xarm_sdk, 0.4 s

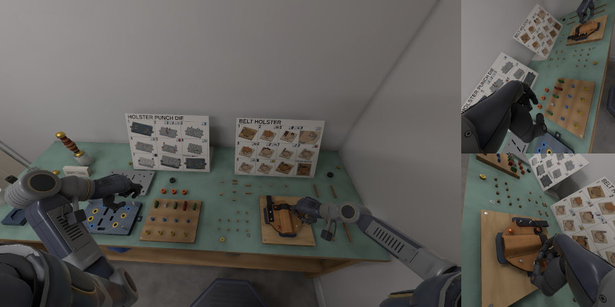R 412 -274 42, 0 0 -100, 67 74 0, 3, tips 17 33 106, 19 58 108, 6 45 63, -10 43 56, -22 41 51. L 359 355 233, 0 0 -100, -78 63 0, 10, tips 17 -29 107, 18 -65 108, 6 -44 74, -10 -40 66, -22 -39 59. Base. Head 3 48. Camera 112 4 768, 67 3 -74, 5 -100 0
right.set_servo_cartesian([412.0, -273.8, 41.7, 179.8, 0.1, 137.9])
right.set_gripper_position(28)
right.move_thumb(17.4, 33.4, 106.4)
right.move_index(18.8, 58.5, 108.2)
right.move_middle(6.2, 44.7, 62.5)
right.move_ring(-9.8, 43.3, 56.1)
right.move_little(-22.0, 41.2, 51.1)
left.set_servo_cartesian([359.2, 354.9, 233.0, 180.0, 0.3, -128.9])
left.set_gripper_position(92)
left.move_thumb(17.3, -28.8, 106.5)
left.move_index(17.8, -64.8, 108.0)
left.move_middle(6.3, -43.5, 74.2)
left.move_ring(-10.1, -40.1, 66.0)
left.move_little(-21.6, -39.2, 59.2)
base.move(0.0, 0.0, 0.0)
head.move(3.0, 48.0)

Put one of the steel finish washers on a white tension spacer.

right.set_servo_cartesian([412.7, -272.7, 40.3, 179.9, 0.1, 138.0])
right.set_gripper_position(3)
right.move_thumb(18.4, 40.9, 102.6)
right.move_index(19.8, 51.4, 104.6)
right.move_middle(6.2, 44.7, 62.4)
right.move_ring(-10.7, 43.1, 56.5)
right.move_little(-21.5, 41.3, 52.0)
left.set_servo_cartesian([358.7, 355.1, 232.9, 180.1, 0.2, -128.9])
left.set_gripper_position(93)
left.move_thumb(17.3, -28.7, 106.5)
left.move_index(17.8, -64.7, 107.9)
left.move_middle(6.3, -43.7, 73.6)
left.move_ring(-10.4, -40.5, 65.4)
left.move_little(-21.2, -38.8, 58.9)
head.move(3.1, 48.0)
